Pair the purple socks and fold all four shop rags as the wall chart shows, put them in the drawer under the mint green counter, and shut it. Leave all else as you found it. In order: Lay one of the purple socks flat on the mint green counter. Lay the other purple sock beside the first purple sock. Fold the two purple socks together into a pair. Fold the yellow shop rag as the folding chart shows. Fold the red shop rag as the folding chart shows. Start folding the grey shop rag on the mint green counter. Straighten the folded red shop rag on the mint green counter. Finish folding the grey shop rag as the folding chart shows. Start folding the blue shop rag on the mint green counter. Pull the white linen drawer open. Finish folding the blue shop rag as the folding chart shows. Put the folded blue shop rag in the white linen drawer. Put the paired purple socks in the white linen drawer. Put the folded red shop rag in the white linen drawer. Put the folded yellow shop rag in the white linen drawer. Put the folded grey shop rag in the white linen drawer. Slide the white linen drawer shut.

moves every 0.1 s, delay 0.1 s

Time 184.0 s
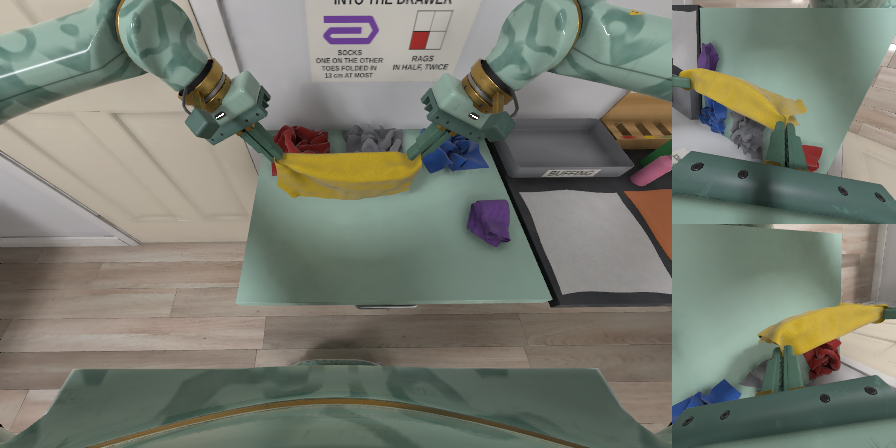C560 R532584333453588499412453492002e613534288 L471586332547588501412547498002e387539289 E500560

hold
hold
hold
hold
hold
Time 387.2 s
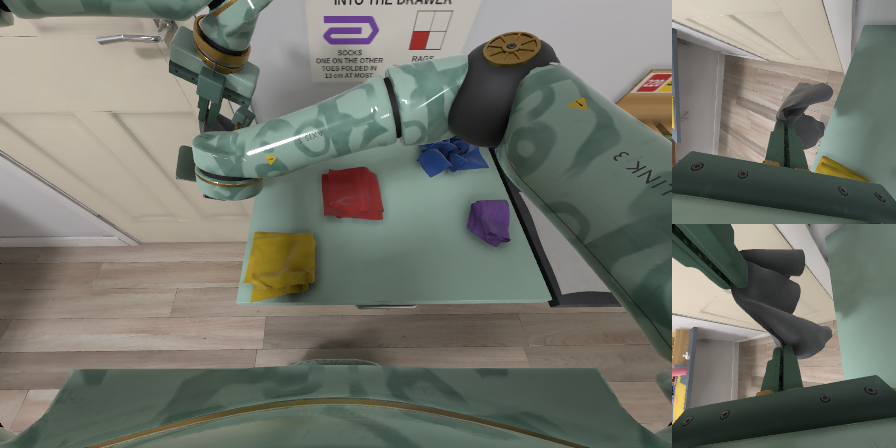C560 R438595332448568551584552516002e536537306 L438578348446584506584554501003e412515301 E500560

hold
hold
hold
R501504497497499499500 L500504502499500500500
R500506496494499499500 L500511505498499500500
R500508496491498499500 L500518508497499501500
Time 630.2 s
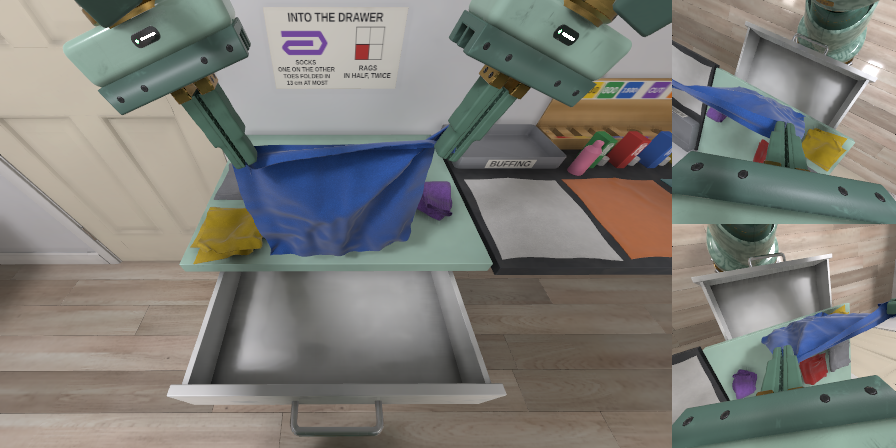C549 R527539309465594500406465499002e608514281 L474541308531595500407530479002e393509281 E500549

hold
hold
hold
hold
hold
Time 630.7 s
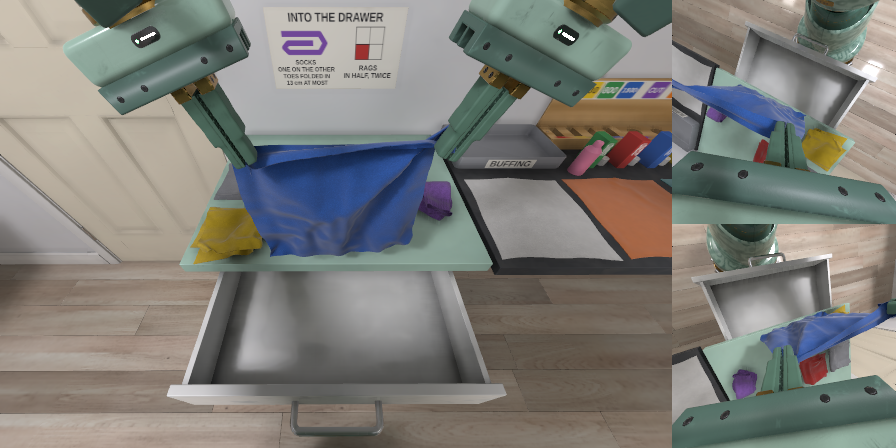C549 R527539309465594500406465499002e608514281 L474541308531595500407530479002e393509281 E500549

hold
hold
hold
hold
hold
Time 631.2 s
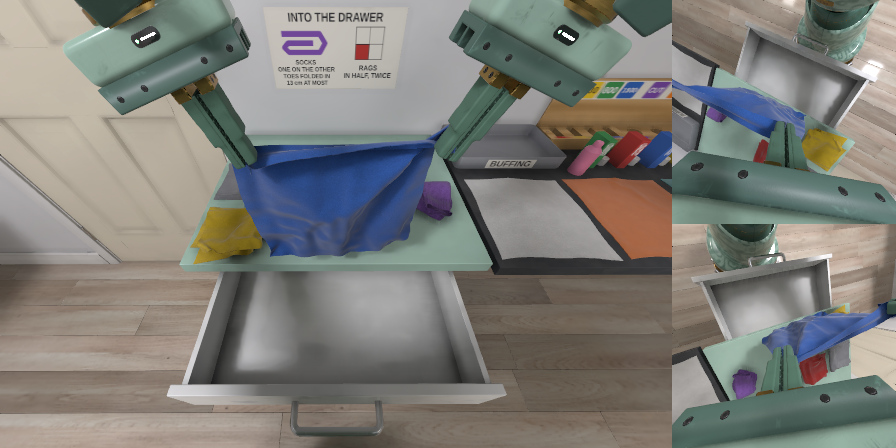C549 R527539309465594500406465499002e608514281 L474541308531595500407530479002e393509281 E500549

hold
hold
hold
hold
hold
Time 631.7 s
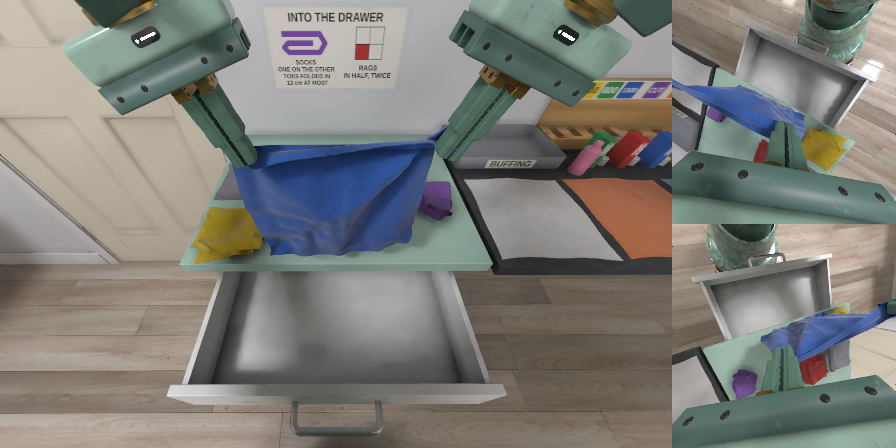C549 R527539309465594500406465499002e608514281 L474541308531595500407530479002e393509281 E500549

hold
R501501498498501499500 L499500498499500500500
R501503496497500499500 L500502496497501500500
R502507494495499499500 L500504493495503500500
R503509492493499499500 L499506491494504500500
R504512490491499499500 L499507490493504499500
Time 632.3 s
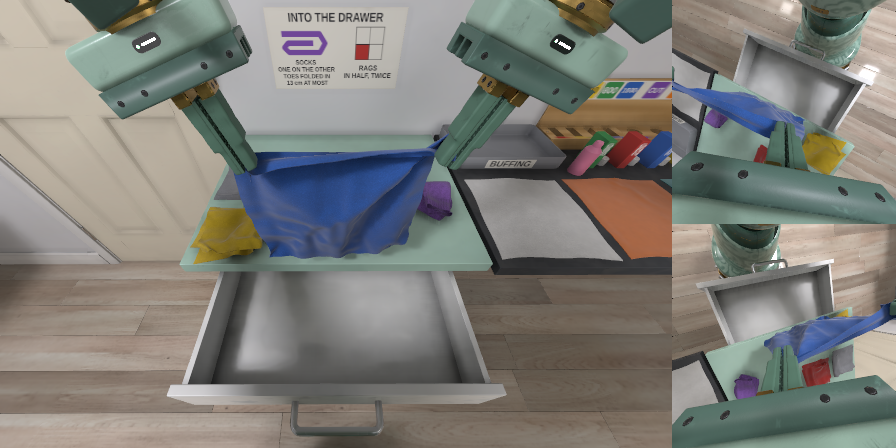C549 R528541307466594495406466500002e608514282 L474542306531595495406530481002e393510282 E500549

R504513489491499499500 L499508489492504499500
R503514492491499499500 L499509491492503499500
R502514494492499499500 L499510494492502500500
R502515497492499499500 L499512497492502500500
R502516500493499499500 L499513500493501500500
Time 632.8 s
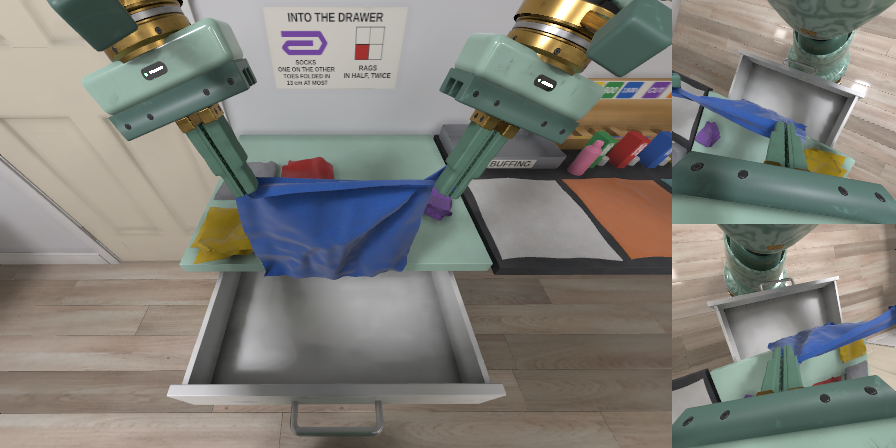C549 R529548302467592480406467503002e608518283 L474547302533592480406529482002e392514283 E500549

R501517501494499500500 L499515501494501500500
R501518501494500500500 L499516501494501500500
R501519502494500500500 L499517502494500500500
R501518503495500500500 L499516503495500500500
R501514503496500500500 L499514503496500500500
